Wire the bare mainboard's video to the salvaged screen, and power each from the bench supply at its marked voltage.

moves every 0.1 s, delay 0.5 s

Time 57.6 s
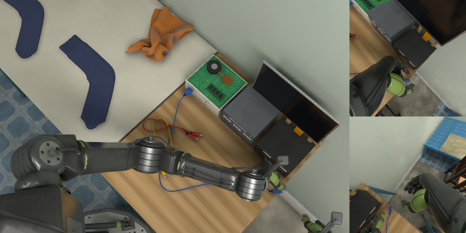C569 R596778283495578562581540458026t515526624i521567625m504567626r488568622l472570609e520739212 L581797314568569477520452415017t515475624i515430626m506457574r490460566l479461559e482767326

L498504493515509502500
L499515495512507502500
L499527497508504501500
L498530498504502501500
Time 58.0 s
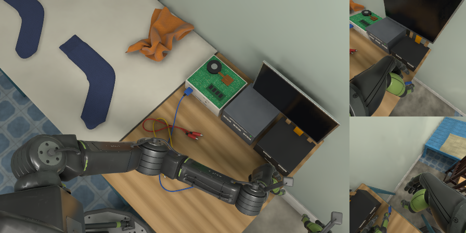C569 R595778283495578562581540458026t515526624i521567625m504567626r488568622l472570609e520739212 L580797311562577486510474404017t515475624i515430626m506457574r490460566l479461559e484765325

L498524499
L499513500
hold
hold
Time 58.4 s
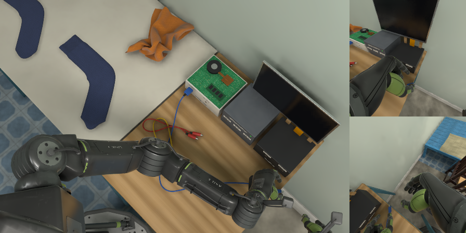C569 R595778283495578562581540458026t515526624i521567625m504567626r488568622l472570609e520739212 L580800310558581496498496400017t515475624i515430626m506457574r490460566l479461559e485764324

hold
hold
hold
L499498501
